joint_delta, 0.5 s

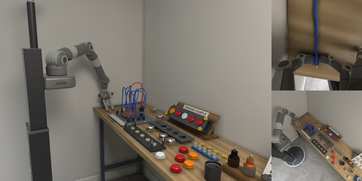R joints -42 72 -6 76 2 38 106, 557 381 -9, 0 0 -100, 7 -100 0, 13, tips 0 -20 157, 30 125 157, 0 16 159, -30 124 157. Torso joints 978. Base. Camera -228 -1531 558, 51 84 -18, 86 -51 1

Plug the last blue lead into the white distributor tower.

R506462499545502493491487t500519489i500487510m500470481r500488510 B500500500
